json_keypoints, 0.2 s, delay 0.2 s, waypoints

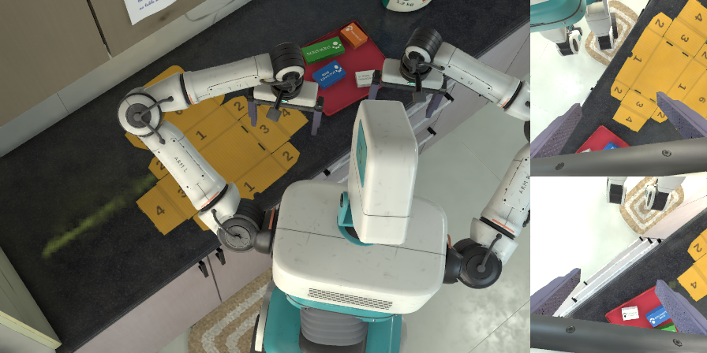R 435 -71 224, 0 0 -100, 0 100 0, 128. L 319 193 271, 0 0 -100, 0 100 0, 128. Base. Camera -376 112 1619, 38 7 -92, 17 -99 0
{"right": {"points": [434.9, -70.8, 344.0, 434.8, -144.7, 224.0, 434.8, 3.3, 224.0]}, "left": {"points": [319.3, 192.7, 391.5, 319.3, 266.7, 271.5, 319.6, 118.7, 271.5]}, "base": [0.0, 0.0, 0.000]}

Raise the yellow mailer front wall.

{"right": {"points": [434.3, -70.1, 344.2, 434.2, -144.1, 224.2, 434.3, 3.9, 224.2]}, "base": [-0.2, 0.0, 0.210]}
